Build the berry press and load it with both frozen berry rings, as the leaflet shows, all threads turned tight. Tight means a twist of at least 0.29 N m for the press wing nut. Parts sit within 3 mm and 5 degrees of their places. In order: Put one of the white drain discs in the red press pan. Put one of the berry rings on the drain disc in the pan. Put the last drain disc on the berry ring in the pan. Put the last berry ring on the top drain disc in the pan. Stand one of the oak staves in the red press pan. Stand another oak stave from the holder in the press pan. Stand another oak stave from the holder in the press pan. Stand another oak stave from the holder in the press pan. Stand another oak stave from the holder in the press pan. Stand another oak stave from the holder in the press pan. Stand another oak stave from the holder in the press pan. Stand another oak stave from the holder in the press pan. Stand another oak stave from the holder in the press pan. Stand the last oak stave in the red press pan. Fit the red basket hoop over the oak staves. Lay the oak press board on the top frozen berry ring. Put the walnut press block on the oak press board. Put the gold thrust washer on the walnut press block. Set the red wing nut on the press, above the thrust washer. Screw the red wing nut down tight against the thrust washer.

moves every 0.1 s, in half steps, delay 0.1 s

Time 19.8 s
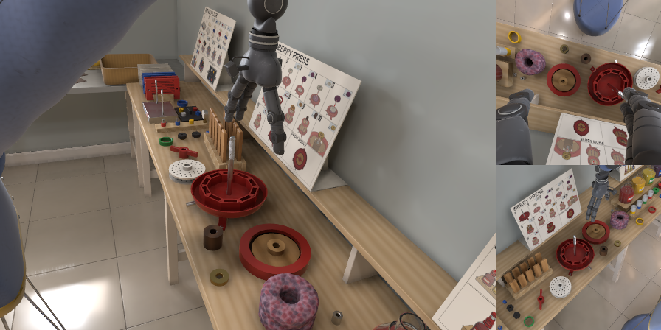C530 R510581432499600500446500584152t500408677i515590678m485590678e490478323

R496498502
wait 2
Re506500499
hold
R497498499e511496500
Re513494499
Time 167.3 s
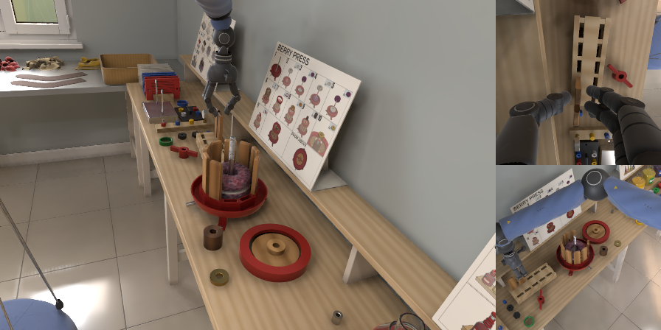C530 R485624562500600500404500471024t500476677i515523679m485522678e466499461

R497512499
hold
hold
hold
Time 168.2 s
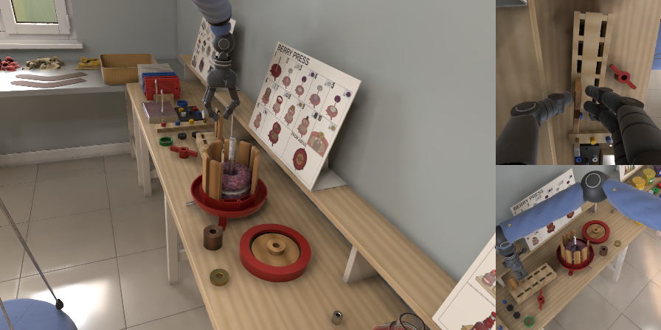C530 R485628562500600500404500471018t500479676i515520678m485520678e465500462

Rt500504500i500495500m500495500
Rt500505500i500495500m500494500
Rt500500501i500495500m500495500
Rt500503499i500498499m500498499
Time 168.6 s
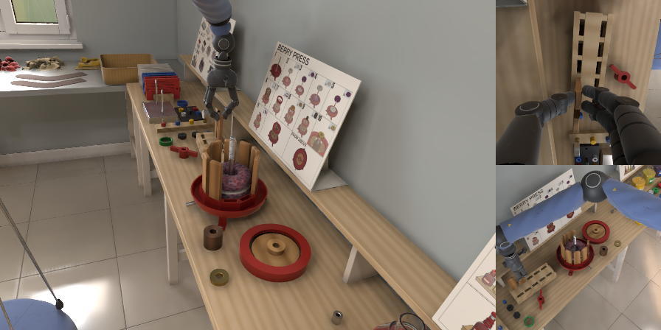C530 R485628562500600500404500471010t500483677i515515678m485516678e465500462

Rt500509496i500494497m500495497
Rt500515493i500491495m500491495
R496494502i500490495m500490495
R496472502t500514494i500489496m500489496
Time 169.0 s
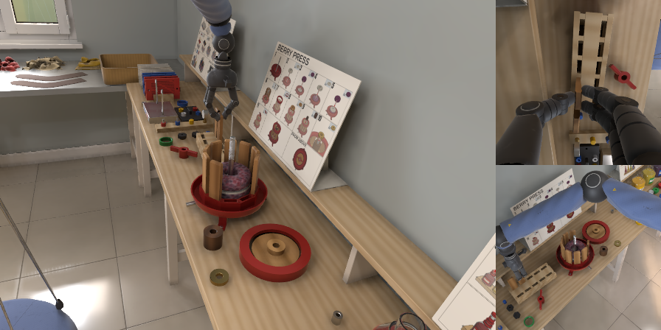C530 R485628562500600500404500471007t500485676i515514678m485514678e465500462

R496448500500502500500
R497428497500504500500
R498418495500508500500
R504410480500518500500
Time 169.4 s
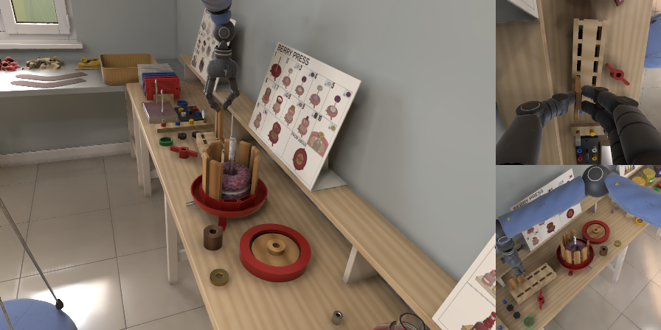C530 R484616562500600500404500473007t500485676i515514678m485514678e466495460

R508408464500524500500e510436467
R515412445498528501500e511428456
R517422431498528501500e518444442
R520434421498528501500e519444430
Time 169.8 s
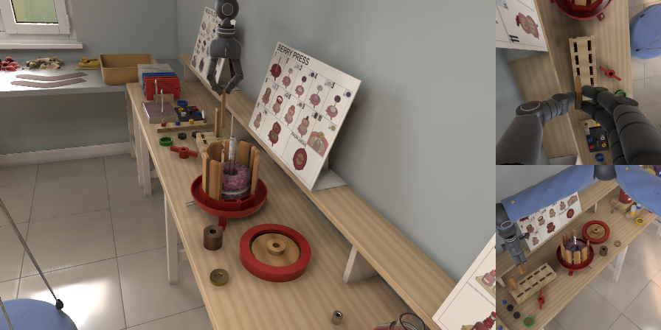C530 R487598553501600500400501491007t500485676i515514678m485514678e469481450

R523444413498526501500e518444426
R525450408498526501500e521460419
R524458406499526503500e523478413
R525466404499524503500e522486411
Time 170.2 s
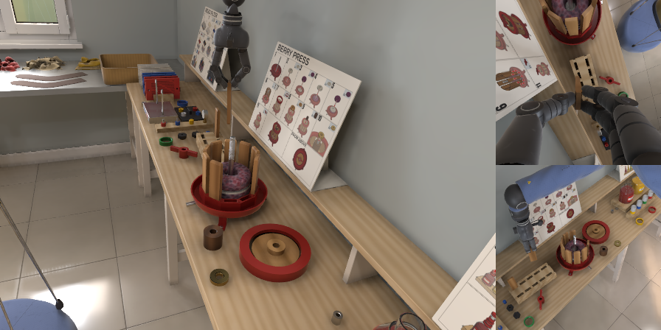C530 R493587534501600500401501510007t500485676i515514678m485514678e474469432

R527468403498524501500e519488410
R525472404498524501500e511476416
R524474402498522501500e503464418
R524476402498522501500e503474418
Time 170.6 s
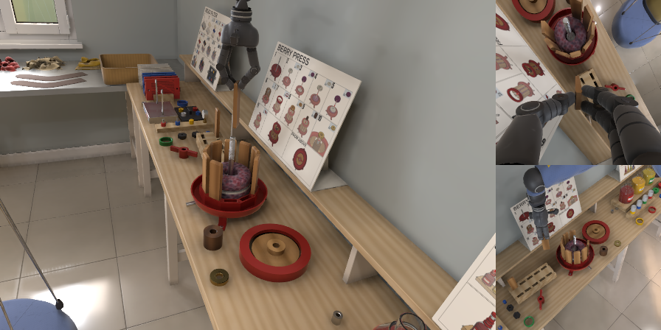C530 R499581513500600501404500528007t500485676i515514678m485514678e478464411

R526478401498522501500e505490412
R526482401500522500500e506502410
R526482401500524500500e502502411
R523484400498526501500e499504415
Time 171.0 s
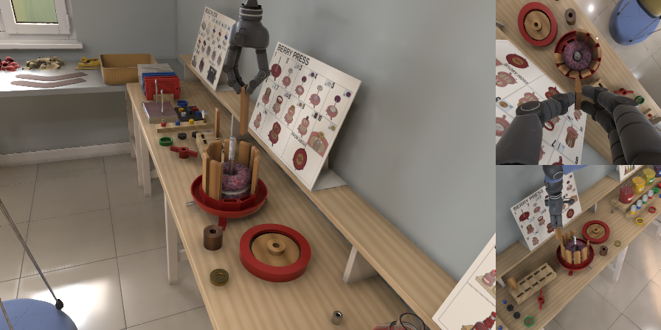C530 R505577491500600501410500544007t500485676i515514678m485514678e478459391

R521484399498526501500e497506414
R521490399498528501500e496510412
R516500403498532501500e496518417
R504524421498536501500e499530435
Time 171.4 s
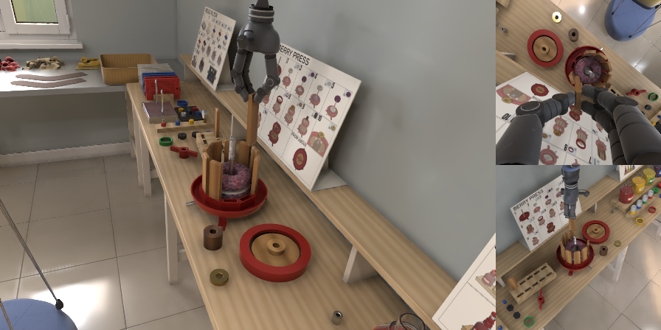C530 R511575469500600500421500561007t500485676i515514678m485514678e477460371

R492550449499534498500e503536457
R489578476499522498500
R493594494
R496602502
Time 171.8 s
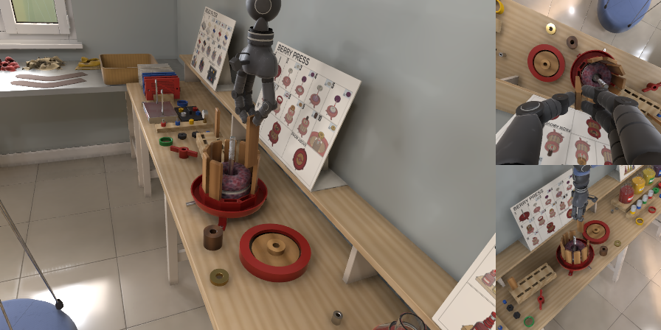C530 R510588459500600500435500576007t500485676i515514678m485514678e478466360

R496596502
R496574500500500500500
R497550497
R497522499
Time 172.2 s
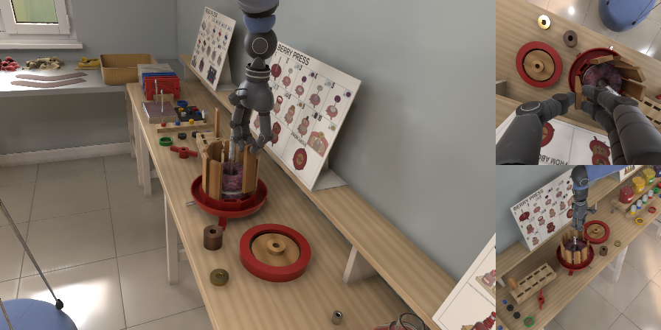C530 R510607459499600499435500576007t500485676i515514678m485514678e481478363

hold
R496496502
hold
hold
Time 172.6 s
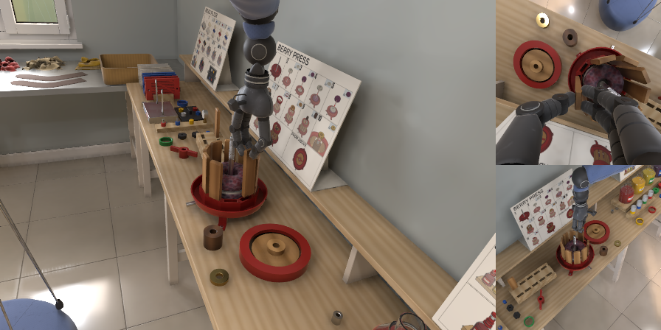C530 R510609459500600500435500576007t500485676i515514678m485514678e482480363

hold
R497506503503502503500
R496516506504504505500
R497520503
R497518503501500502500
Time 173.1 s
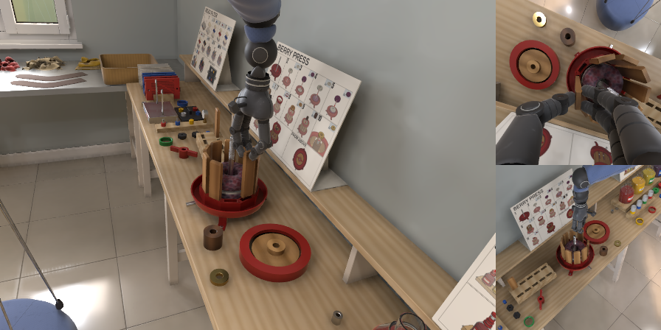C530 R510612460498600501436498577007t500485676i515514678m485514678e482482363

R496522502
R496526502
R498528501
R498524501
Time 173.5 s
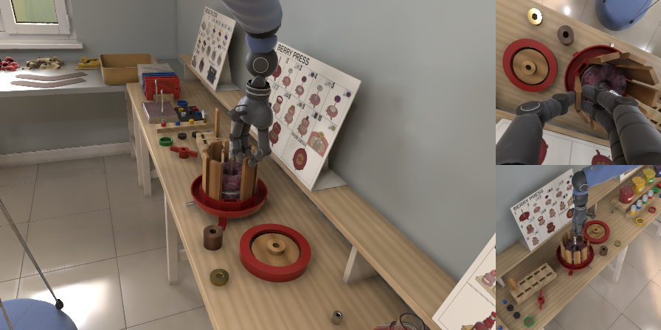C530 R510617460497600502436497577007t500485676i515514678m485514678e483486364

R496514500
hold
hold
hold
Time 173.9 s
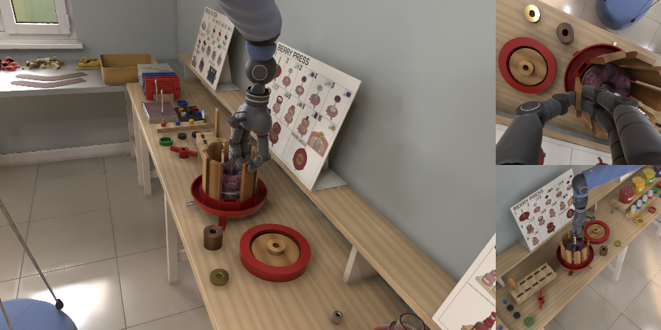C530 R510621460497600502436497577007t500485676i515514678m485514678e483488364

Rt500510496i500491497m500492497
Rt500503499i500497499m500497499
R496498502t500499500i500501500m500501500
R496494502t500498500i500502500m500502500
R496474502500498500500t500497500i500503500m500503500
R495446504500494500500t500496500i500504500m500504500
R491420519499484498500t500494500i500507500m500506500e495456509
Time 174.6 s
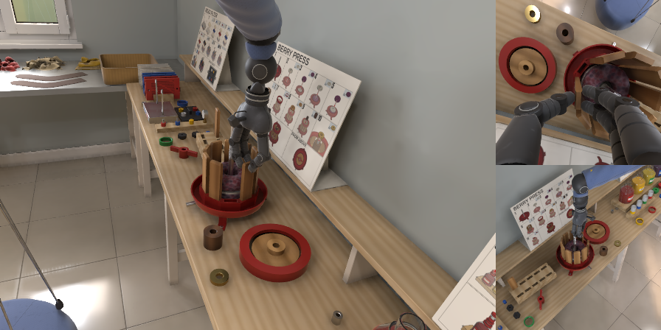C530 R510619460497600502436497577012t500482676i515516678m485516678e483487364

R488412536499474498500e496448526
R482420563500466500500i500504500e499454553
R476440583500464500500
R474462595497466499500
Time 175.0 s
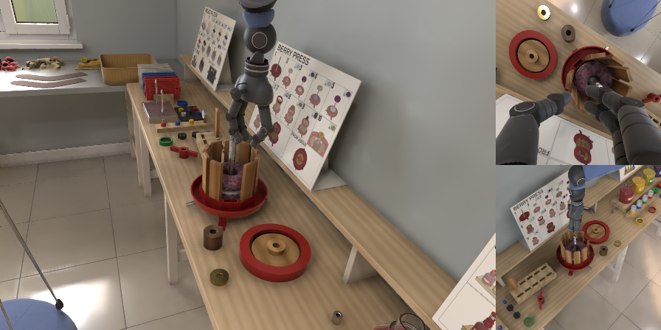C530 R508602468498600502423497564023t500476676i515522678m485522678e482476368

R473474602499468498500
R471488603500472500500e501490600
R471494603500472500500
R470500601499474498500
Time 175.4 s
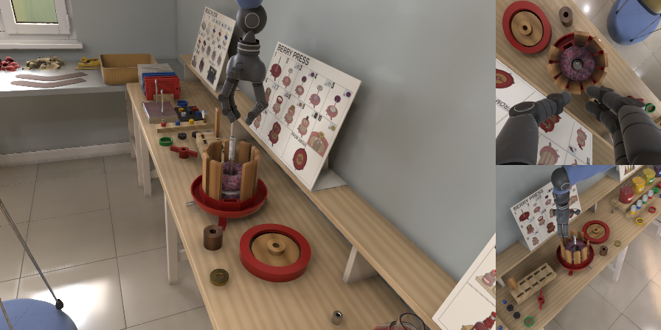C530 R503597489498600501410498544024t500476676i515523678m485522678e482472388

R469504603501474497500
R471508603502476499500e489508599
R471512603502476499500e485508603
R470516601501476497500
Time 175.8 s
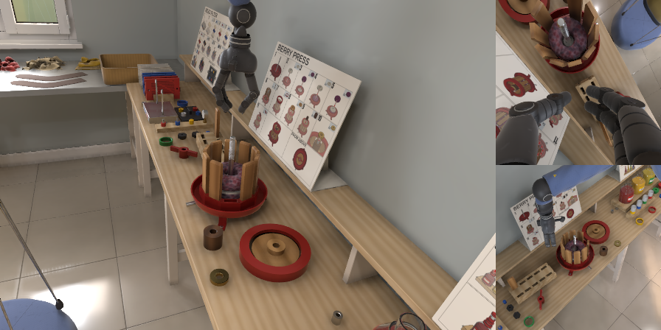C530 R497598511498600500403498525024t500476676i515523678m485522678e480472410

R469516602501476497500
R470516601501476497500
R472516600502476499500
R470518601502476499500e463518604
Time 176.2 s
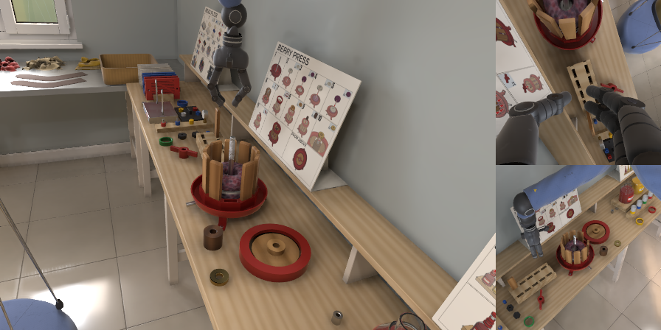C530 R491602533499600500400499508024t500476676i515523678m485522678e476475432

R470518601501476497500
R470518601501476497500
R472522600501476497500
R471528598501476497500
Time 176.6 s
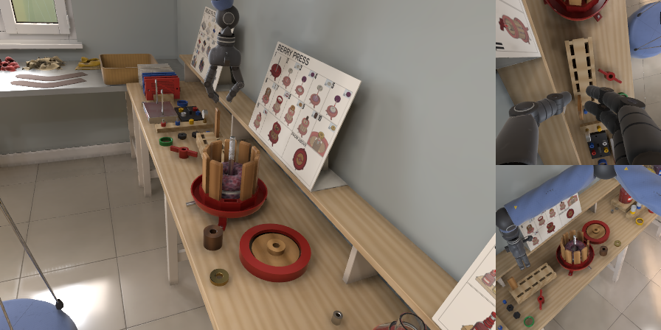C530 R486607555499600499401499489024t500476676i515523678m485522678e467478454

R474532588501476497500
R481534561502482499500
R490534531502490499500
R497520508
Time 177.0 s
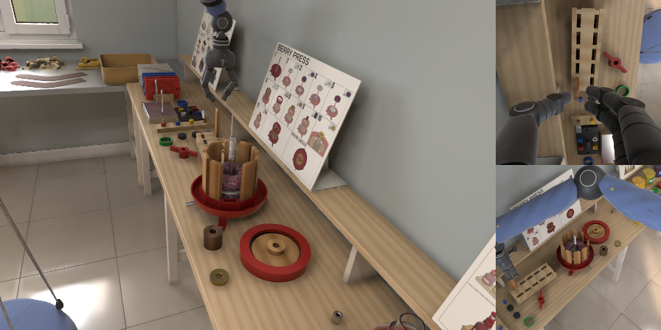C530 R481614573499600499404499473024t500476676i515523678m485522678e456486473

R497506499501498497500
hold
hold
R496498502
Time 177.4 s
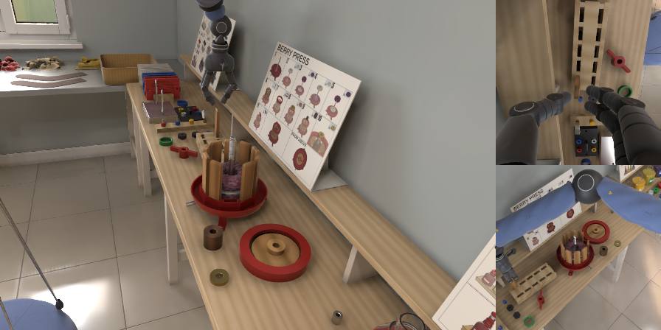C530 R481617574500600499404500471024t500476676i515523678m485522678e456488474

hold
hold
hold
R498512501
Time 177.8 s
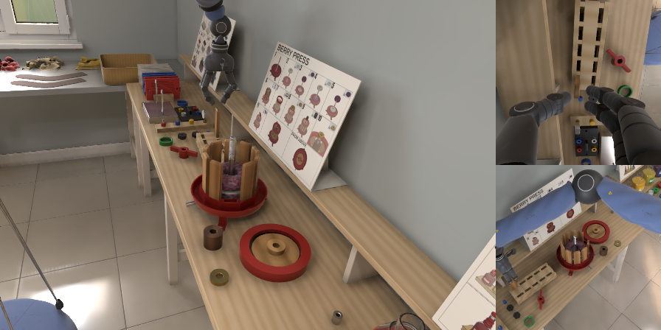C530 R480617574500600500404500471024t500476676i515523678m485522678e456488474

R499528503502500499500
R498538501
R500534500
R496530500e489524516
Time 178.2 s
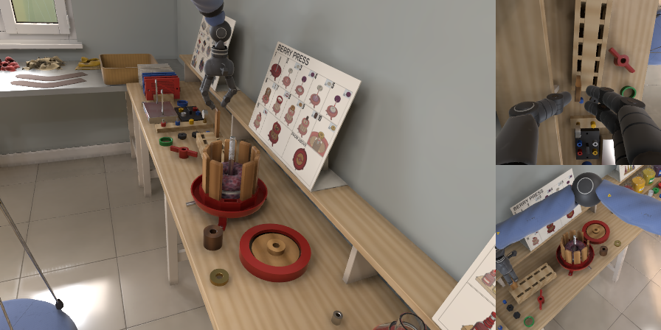C530 R481622574500600500404500471024t500476676i515523678m485522678e456492475

R496524500e492522512
R496510500
hold
R497498499
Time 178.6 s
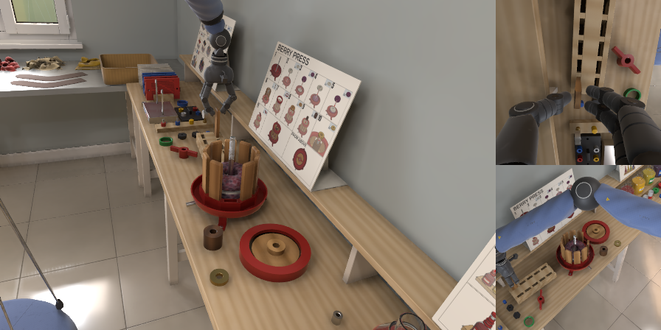C530 R481628575500600500404500471024t500476676i515523678m485522678e455495476

hold
hold
Rt500504500i500495500m500495500
hold
Rt500504500i500495500m500495500
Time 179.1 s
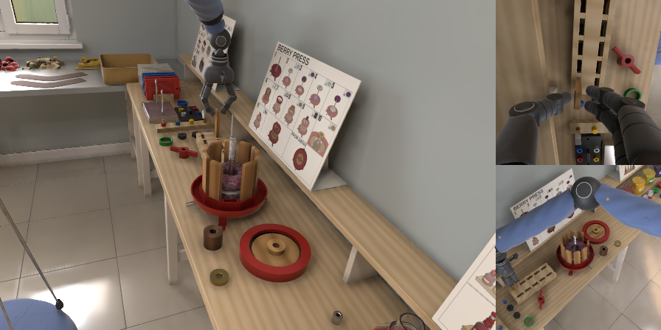C530 R481628574500600500404500471023t500477676i515522678m485522678e455495475

Rt500504500i500495500m500495500
Rt500504500i500495500m500495500
Rt500504500i500495500m500495500
Rt500501500i500494500m500495500
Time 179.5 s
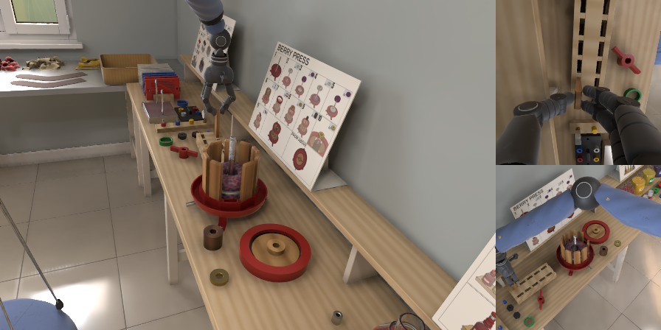C530 R481628574500600500404500471011t500482676i515516678m485515678e455495475

Rt500502499i500497499m500498499
Rt500508496i500494497m500494497
Rt500514494i500491496m500491496
R498484501t500515494i500490496m500490496
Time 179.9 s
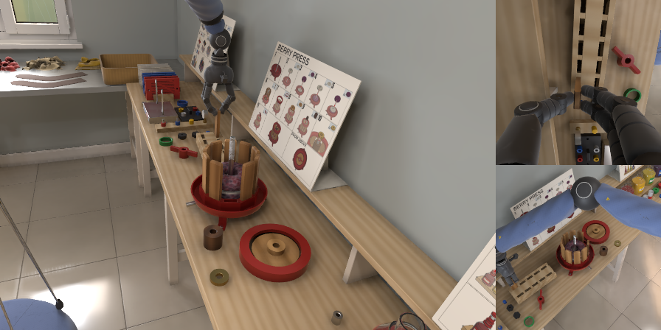C530 R481628574500600500404500471009t500482676i515513678m485513678e455495475

R498458501i500490496
R497434497500498500500
R497418493500492500500m500490496
R501412478500484500500
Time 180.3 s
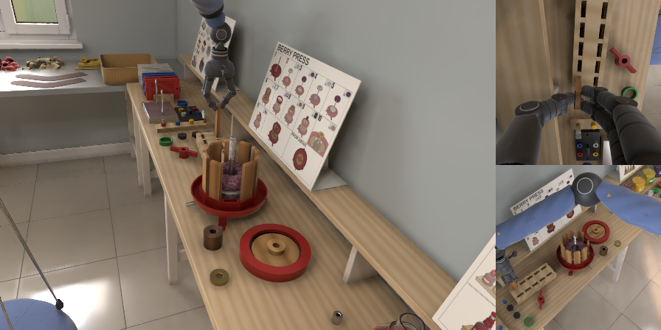C530 R481620574500600501405500470007t500484676i515513678m485513678e456490474

R504412455498478501500
R509416432498474501500e522424442
R510424419498472501500e525426430
R510434410499472503500e527434422
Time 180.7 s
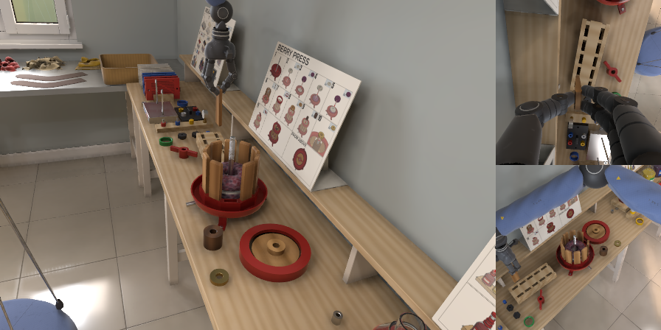C530 R482602565501600501410501456007t500484676i515513678m485513678e460474463

R510440406499472503500
R512442405498472501500
R510448406498474501500
R511452403498474501500
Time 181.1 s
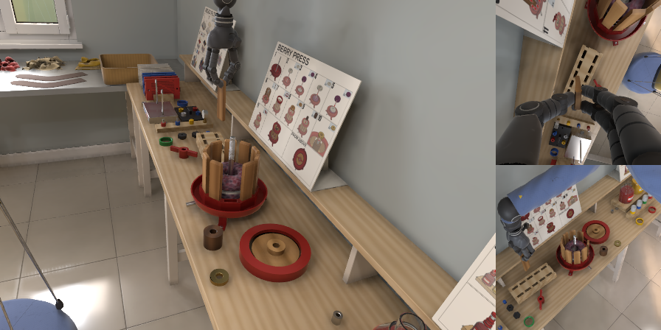C530 R485591548501600501420501441007t500484676i515513678m485513678e466458444

R512454400498474501500
R512456398498474501500e522480402
R512456398499476503500e520484401
R513458398499476503500e510478406
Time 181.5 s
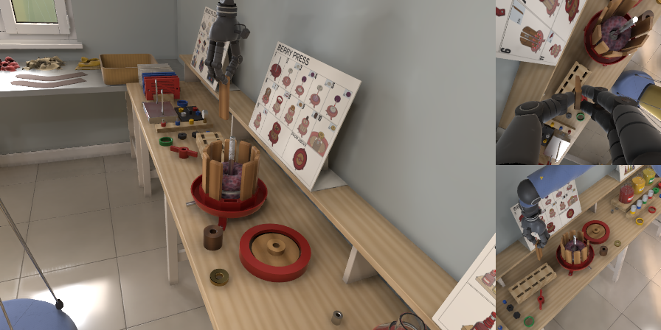C530 R488580524501600501434502425007t500484676i515513678m485513678e470449422

R513460398498474501500e506478410
R512462398496474502500e512500400
R512464398498474501500e511504401
R514470395498474501500
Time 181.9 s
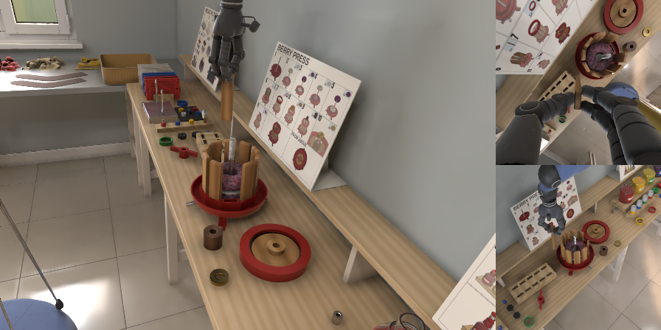C530 R492571502500600501450501414007t500484676i515513678m485513678e472445399

R514472393498472501500
R512478394498470501500
R512486394497468499500
R513500396497464499500e499526404
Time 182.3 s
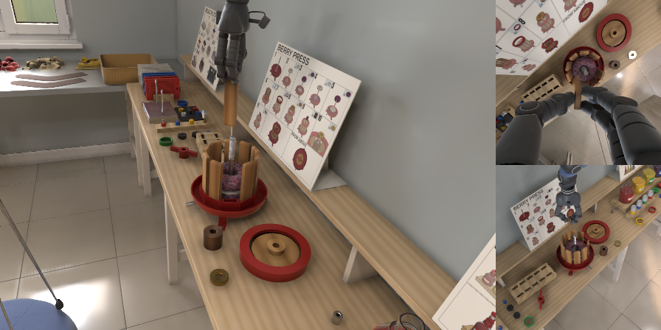C530 R495567482500600501466501406007t500484676i515513678m485513678e471442377

R512518398498462501500e502540407
R511546412498462501500
R505574438498464501500e515560454
R503594468498472501500e527580477
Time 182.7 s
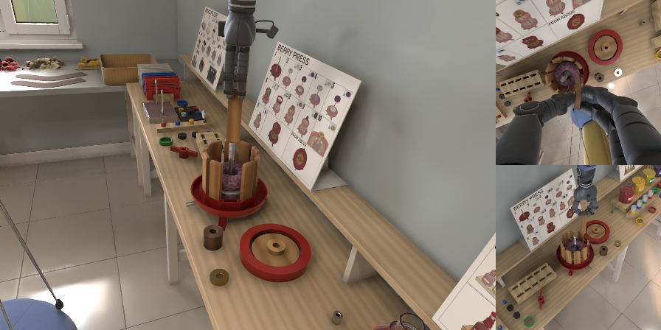C530 R499571457500600501496501400007t500484676i515513678m485513678e470448357

R500604489
R497604499
R496604500
R494590501501500497500
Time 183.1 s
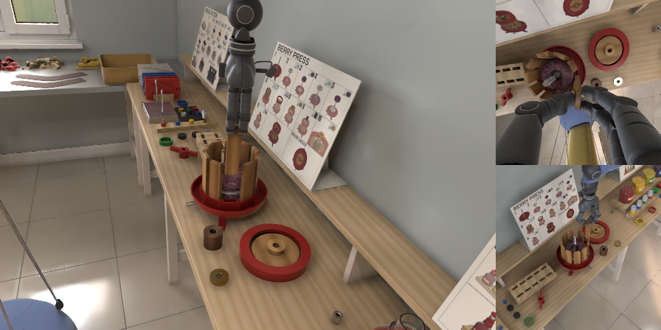C530 R500593453499600500509500400007t500484676i515513678m485513678e476463356

R493570499e516562502
R496540500e511556491
hold
hold
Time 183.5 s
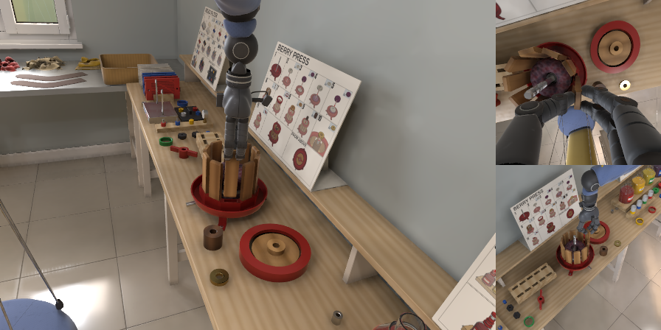C530 R499609453499600500509500400007t500484676i515513678m485513678e479475357

hold
hold
R498498501
R498498501
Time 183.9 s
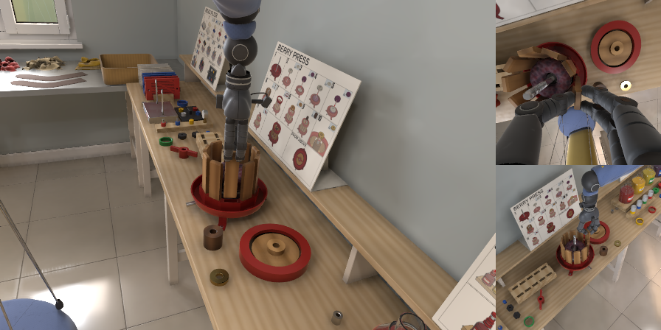C530 R499609453500600500509500400007t500484676i515513678m485513678e479475356

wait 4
R496496502
hold
hold
hold
R497506508497502499500
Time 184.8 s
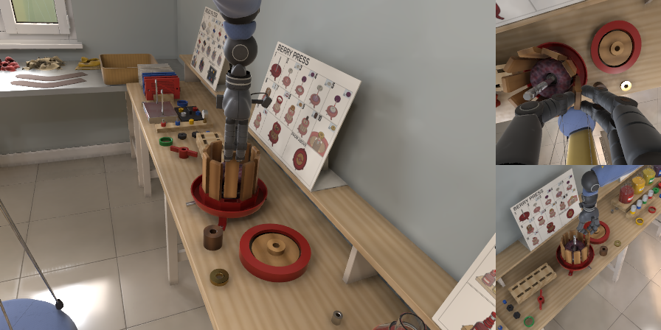C530 R499609453500600500509500400007t500484676i515513678m485513678e479476356

R497516512496502500500
R499520512
R500520509497500499500
R497524503
